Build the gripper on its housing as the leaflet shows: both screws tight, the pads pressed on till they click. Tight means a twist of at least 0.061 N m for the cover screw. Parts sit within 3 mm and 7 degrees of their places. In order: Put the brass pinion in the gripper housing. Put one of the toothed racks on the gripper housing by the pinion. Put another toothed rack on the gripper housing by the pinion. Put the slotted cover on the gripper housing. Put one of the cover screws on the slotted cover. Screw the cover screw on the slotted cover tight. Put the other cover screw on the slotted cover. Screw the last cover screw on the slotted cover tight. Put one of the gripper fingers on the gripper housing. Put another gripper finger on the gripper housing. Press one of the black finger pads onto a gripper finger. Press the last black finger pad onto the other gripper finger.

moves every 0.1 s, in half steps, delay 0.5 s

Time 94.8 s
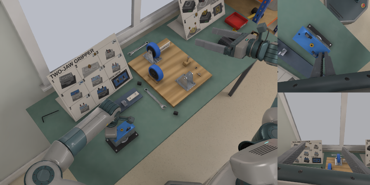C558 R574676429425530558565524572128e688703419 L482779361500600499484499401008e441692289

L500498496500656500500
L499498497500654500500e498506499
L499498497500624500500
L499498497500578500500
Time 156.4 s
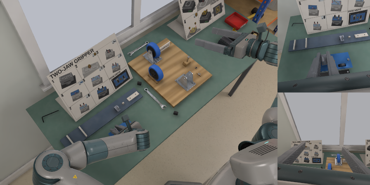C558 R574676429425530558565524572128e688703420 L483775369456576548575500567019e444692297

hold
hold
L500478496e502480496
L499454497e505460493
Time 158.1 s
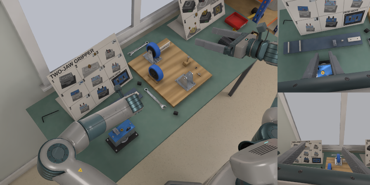C558 R574676429425530558565524572128e688703420 L484768388475593526574501568034e451683306

L504562543482500480500
L502542522489500489500
hold
hold
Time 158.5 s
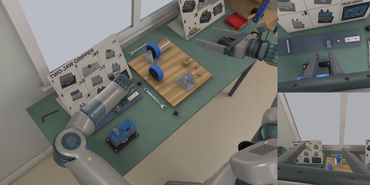C558 R574676429425530558565524572128e688703420 L485779401491599509573501568034e458694319

hold
hold
hold
L497512503
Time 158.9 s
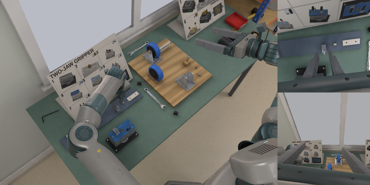C558 R574676429425530558565524572128e687703420 L485787407500600500573500568034e464703326

L493528506500502500500
L492548510
L489562511500504500500
L490562509
L491552507
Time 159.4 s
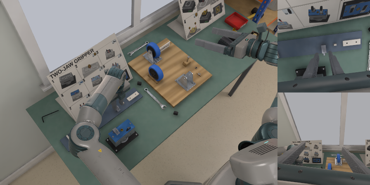C558 R574676429425530558565524572128e688703420 L485787407500600500573500568034e464703326

L497534503
hold
hold
hold
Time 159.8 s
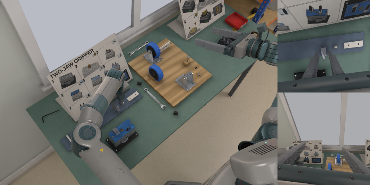C558 R574676429425530558565524572128e688703420 L484794409500600499574501567034e466709328

hold
L499498497501500498467
hold
hold
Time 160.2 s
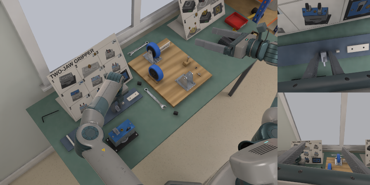C558 R574676429425530558565524572128e688703420 L483800410500600500574500567034e467711329

hold
hold
hold
L501474498502504501500
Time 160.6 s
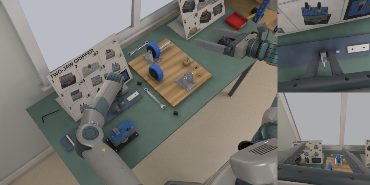C558 R574676429425530558565524572128e688703420 L483800410500600500574500567018e467712329

L502450496502514501500
L502430494500542500500
L503422488500574500500
L506424481498602499500
L509428473498618499500
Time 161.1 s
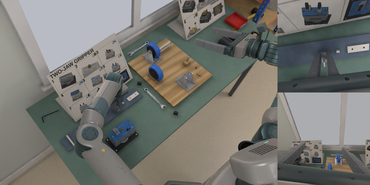C558 R574676429425530558565524572128e688703420 L483800410500600500575500567019e466712328

L512434466498624499500
L517440459497626501500e484462481
L519448454497628501500
L521454450497628501500
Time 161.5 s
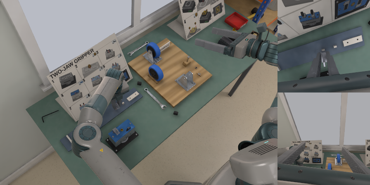C558 R574676429425530558565524572128e688703420 L484789409500600500591500541019e465705327

L522462446498628499500
L523466445498628499500
L522472442498628499500
L524476441497628501500
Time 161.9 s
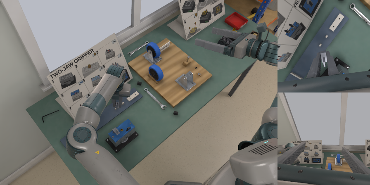C558 R574676429425530558565524572128e687703420 L486780404499600499597501476019e461699323

L525478439499628502500
L526480437499628502500
L527482435499628502500e474488463
L527482433499626502500
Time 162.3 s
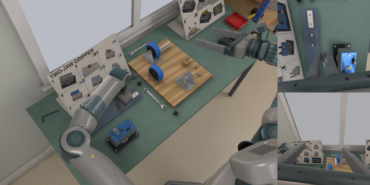C558 R574676429424530558565524572128e687703420 L489775396498600499561500420019e457697318

L528484432499624502500
L529488430499618502500
L527496435500596500500
L522504446498570499500
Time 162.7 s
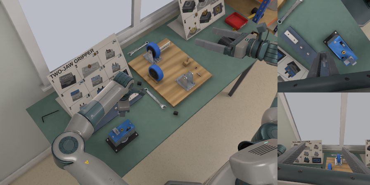C558 R574676429424530558565524572128e687703420 L493772387497600501497501400019e453695313

L515508463498542499500
hold
hold
hold
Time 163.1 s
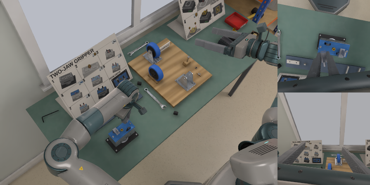C558 R574676429424530558565524572128e688703420 L497770377497600503439500421019e449694307

L500498496
hold
hold
L499500497
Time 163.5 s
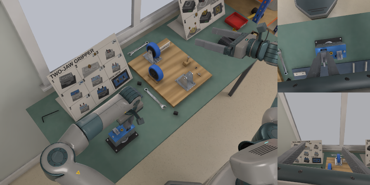C558 R574676429425530558565524572128e688703420 L499771373498600502426500433019e448695305

L501504498
L501508498
L501510498
L499512497
L500514496
L500514496
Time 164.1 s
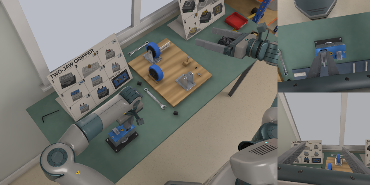C558 R574676429425530558565524572128e688703420 L499771373498600502425500433019e448695305

L500514496
L499514497
L499514497
L499512497
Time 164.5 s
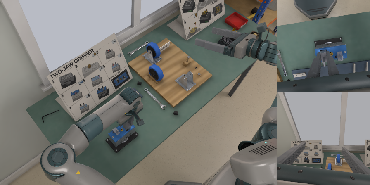C558 R574676429425530558565524572128e688703420 L499773373498600502425500433019e448696305

hold
hold
hold
hold
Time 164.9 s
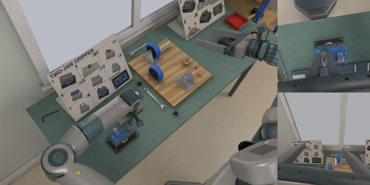C558 R574676429425530558565524572128e688703420 L499776373498600502425500433019e448698305

L499500497502500501514
L499500497502500501509
hold
hold
hold
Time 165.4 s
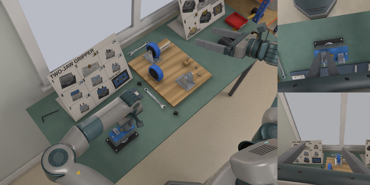C558 R574676429425530558565524572128e688703420 L499777372498600502425500433019e448699305

hold
L502474496
L501446498498498499500
L502406501497488497500e505444498
L504384506492474492500e513432505
L518398529489454485500e524446525
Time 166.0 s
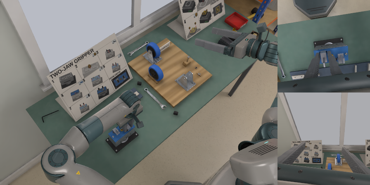C558 R574676429425530558565524572128e688703420 L499777372497600503425500433028e448699305

L529434555485436479511
L538492576483422473500
L538538587484416470500
L534566590488412467500
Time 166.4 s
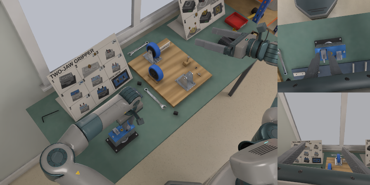C558 R574676429425530558565524572128e688703420 L499766373498600502429500430028e448692305

L527572593492412466500
L521570597497412466500
L517566600501412466500
L514562603506412466500
